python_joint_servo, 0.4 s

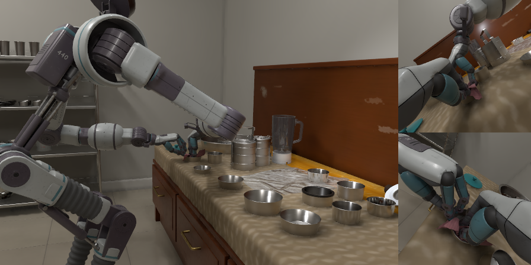R joints 92 19 -79 86 63 -51 -3, 717 174 584, -5 2 -100, 39 92 0, 0, tips 21 41 152, 30 56 153, 6 55 151. L joints 28 43 -22 117 -4 -17 41, 664 198 603, 59 -24 -77, -71 30 -63, 0, tips 17 -59 149, 31 -61 154, 5 -65 155. Torso joints 287. Base. Camera -407 -1282 1012, 62 77 -16, 78 -62 1
right.servo_j([1.609, 0.326, -1.372, 1.502, 1.105, -0.882, -0.054])
right.gripper.move(0.000)
right.move_thumb(0.021, 0.041, 0.152)
right.move_index(0.030, 0.056, 0.153)
right.move_middle(0.006, 0.055, 0.151)
left.servo_j([0.485, 0.757, -0.379, 2.041, -0.074, -0.296, 0.712])
left.gripper.move(0.000)
left.move_thumb(0.017, -0.059, 0.149)
left.move_index(0.031, -0.061, 0.154)
left.move_middle(0.005, -0.065, 0.155)
torso.move(0.287)
base.move(0.000, 0.000, 0.000)

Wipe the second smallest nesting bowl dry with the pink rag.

right.servo_j([1.613, 0.297, -1.365, 1.443, 1.129, -0.876, -0.094])
right.move_thumb(0.024, 0.063, 0.144)
right.move_index(0.029, 0.043, 0.146)
right.move_middle(0.007, 0.052, 0.149)
left.servo_j([0.489, 0.759, -0.383, 2.037, -0.069, -0.299, 0.713])
left.move_thumb(0.022, -0.055, 0.152)
left.move_index(0.030, -0.058, 0.153)
left.move_middle(0.006, -0.060, 0.153)
